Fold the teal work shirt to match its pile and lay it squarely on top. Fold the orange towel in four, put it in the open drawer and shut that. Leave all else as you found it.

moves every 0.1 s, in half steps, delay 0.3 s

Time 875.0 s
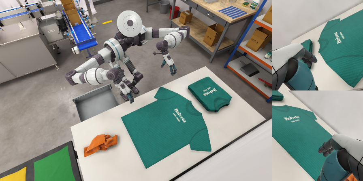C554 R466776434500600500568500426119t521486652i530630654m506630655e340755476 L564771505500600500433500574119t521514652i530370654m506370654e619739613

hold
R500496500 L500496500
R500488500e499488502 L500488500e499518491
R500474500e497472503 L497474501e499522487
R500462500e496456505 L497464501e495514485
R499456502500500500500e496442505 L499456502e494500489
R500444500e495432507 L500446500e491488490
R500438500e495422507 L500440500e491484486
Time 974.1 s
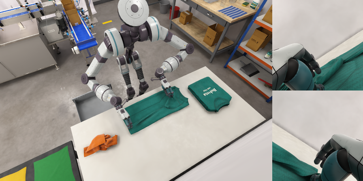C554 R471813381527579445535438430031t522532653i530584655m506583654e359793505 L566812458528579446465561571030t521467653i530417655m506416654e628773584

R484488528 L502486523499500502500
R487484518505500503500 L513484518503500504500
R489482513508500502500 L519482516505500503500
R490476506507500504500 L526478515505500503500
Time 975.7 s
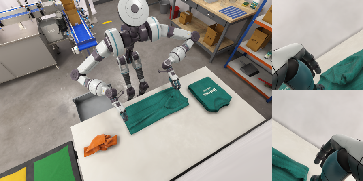C554 R462799392523586455539450423031t522532653i530584655m506583654e342773499 L583799471523585452462553576030t521467653i530417655m506417654e640747600

hold
L499502502
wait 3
R509498482504498502500 L494496490504504500500
R518494464506496505500 L490492479506510501500
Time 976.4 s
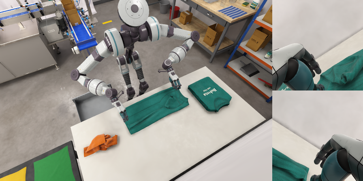C554 R462799392523586455539450423031t522532653i530584655m506583654e342773499 L583799471524585452462553576030t521467653i530417655m506417654e640747600

R529490443512492508500e516468410 L483486467508516502500
R535492430515490510500e532486409 L479484461510522503500
R537486420515490510500e555516416 L470480456512526504500
R539488421517488511500e573538425 L467480454513528504500
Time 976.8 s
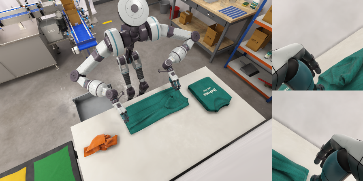C554 R464798388522588458542453422031t522532653i530583655m506583654e343771493 L582798468521586453465551579030t521467653i530417655m506417654e640747599

R540486428518486509500e569520420 L462480454513528504500
R536488437518486509500 L460484451513530504500
R526494453517486511500 L455490451515530505500
R516494468517486511500 L453490452515530505500e507490436
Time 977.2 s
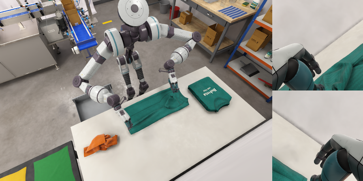C554 R472796373518594470551465421031t522532653i530583655m506583654e353773475 L575794460512590458479544588030t521467653i530417655m506417654e642745592

R506496483513480511500 L447494454512530504500e503492430
R501496494507474508500 L442496455509530500500
R500502500504470506500 L434500463510530498500
R500502500503468504500 L426498465511530496500
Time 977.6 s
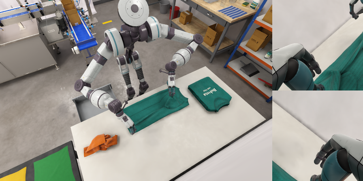C554 R477795364513598484561479424031t522532653i530583655m506583654e362769460 L566792450502594466497534594030t521467653i530417655m506417654e643745580

R500502500504468504500 L417500470511530496500e489504410
R502504501504468504500 L413502472508528497500e486502408
R502504501504468506500 L409502477508528497500
R501506503504470506500 L403502479510530498500
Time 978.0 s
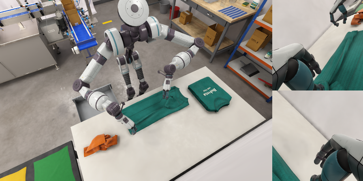C554 R477795364511599488577484438031t522532653i530583655m506583654e362763455 L551792443498596473518527595030t521467653i530417655m506417654e642745564

R503504504504470506500 L400500481511530496500
R503506504504470506500 L397502482511530496500e464498397
R503508504505468507500 L397502482509530496500e460494397
R503506504505468507500 L397502482510530498500e454494399
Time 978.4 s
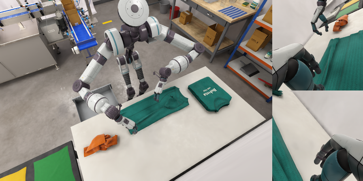C554 R478796365508599493591490459031t522532653i530583655m506583654e365761451 L529793438495598481540519589030t521467653i530417655m506417654e637747540

R502510505505468507500 L399504483510528498500e449494401
R502510505504470506500 L400504481510528498500e444490401
R503508504504470506500 L402502478508530497500
R502510505504470506500 L405504475508530497500
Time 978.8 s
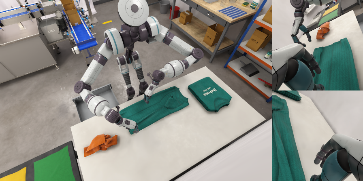C554 R478798366504600497598496480031t522532653i530583655m506583654e369760446 L509794435495599489558512580030t521467653i530417655m506417654e627746519

R504510506504470504500 L411506473508526497500
R503512508503470504500 L413512472506522496500
R501516512502470501500 L416520472504520497500e432498430
R497520514500470500500 L419526471501520498500e431500437
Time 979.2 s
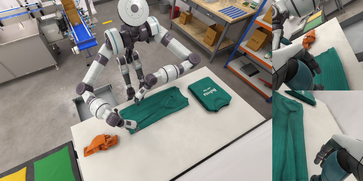C554 R478800367501600499600499499031t522532653i530583655m506583654e374761443 L491795431496600495572506569030t521467653i530417655m506417654e618744504

R498522517500468500500 L419534469501518498500e427506444
R498524517500470500500 L419540469501518498500
R498526517502472501500 L426540470501516498500
R498528517502474501500 L435540474501514498500
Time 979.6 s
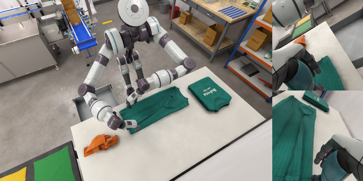C554 R478803369500600500598500521031t522532653i530583655m506583654e378762441 L474799426498600498582502558030t521467653i530417655m506417654e604743489

R500520513502478501500 L448532479501512498500
R499514511500484500500 L459524484500510500500
R499508506 L478514491
hold
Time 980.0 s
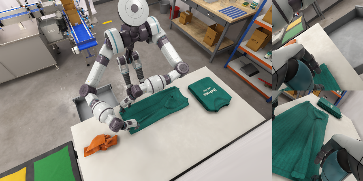C554 R478808373500600500592500540031t522532653i530583655m506583654e381763440 L460807420500600500588500548030t521467653i530417655m506417654e588746480

L500500500
L500500500500500500500
L500500500
hold
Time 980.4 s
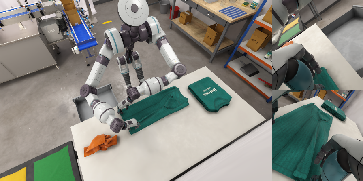C554 R478810374500600500590500544031t522532653i530583655m506583654e382764440 L456810418500600500589500545030t521467653i530417655m506417654e582747477

hold
R502512496500498500500 L499512497
R503526495 L497524496499502502500e496508500
R505536494 L496534494
